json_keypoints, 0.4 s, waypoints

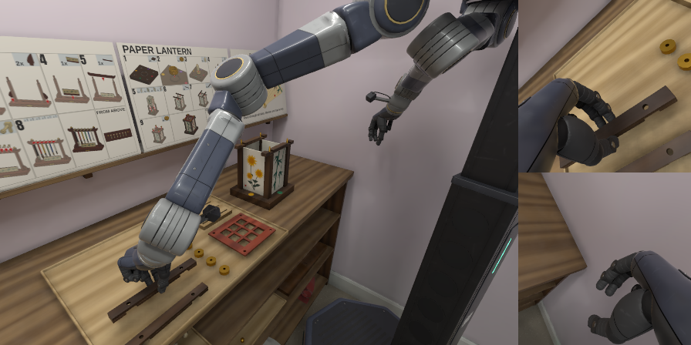R 303 -198 218, 0 0 -100, 83 -56 0, 34, tips 15 23 125, 24 71 126, 6 71 125, -10 40 67, -21 39 60. L 183 655 60, 0 0 -100, -95 -32 0, 16, tips 15 -31 124, 24 -62 126, 7 -62 126, -10 -40 61, -21 -40 55. Base. Camera -255 693 498, 76 -49 -41, -53 -85 3
{"right": {"points": [302.3, -197.3, 337.8, 280.3, -182.7, 217.7, 324.8, -212.7, 217.9], "thumb": [14.9, 22.6, 124.6], "index": [23.8, 71.3, 125.5], "middle": [6.3, 71.2, 125.1], "ring": [-9.8, 40.2, 66.6], "little": [-21.2, 39.2, 59.9]}, "left": {"points": [182.3, 654.5, 180.4, 165.7, 649.3, 60.4, 199.6, 660.6, 60.5], "thumb": [15.4, -31.3, 124.4], "index": [24.2, -62.2, 125.5], "middle": [6.7, -61.9, 125.8], "ring": [-9.6, -40.2, 61.3], "little": [-20.5, -39.6, 55.1]}, "base": [0.0, 0.0, 0.000]}

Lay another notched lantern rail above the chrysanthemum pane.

{"right": {"points": [303.5, -198.6, 337.8, 281.0, -183.4, 217.8, 325.4, -213.7, 217.7], "thumb": [15.0, 22.8, 124.6], "index": [23.7, 70.9, 125.5], "middle": [6.3, 70.7, 125.0], "ring": [-10.1, 40.2, 66.1], "little": [-21.1, 38.9, 58.8]}, "left": {"points": [226.5, 592.5, 230.4, 215.1, 591.4, 110.5, 236.6, 593.1, 110.4], "thumb": [16.3, -42.0, 121.7], "index": [23.5, -57.9, 124.3], "middle": [6.3, -56.5, 123.6], "ring": [-9.5, -41.1, 56.6], "little": [-20.9, -40.4, 51.9]}, "base": [0.0, -0.1, -0.001]}
